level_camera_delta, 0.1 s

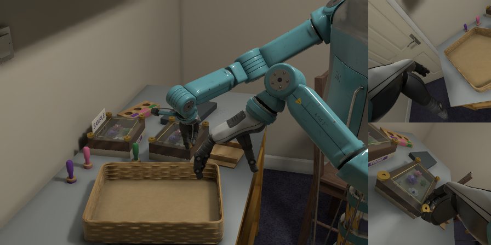R 13 684 1315, 0 100 0, 38 0 92, 17, tips 14 31 124, 24 64 126, 7 61 125. L 88 491 827, 0 100 0, 99 0 10, 96, tips 15 12 123, 21 -106 124, 4 -106 125. Base. Camera 1547, 0 42 91, 100 1 0

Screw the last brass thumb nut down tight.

R501499502500482500501t500499500i500501500m500501500 L500500501 B500500500
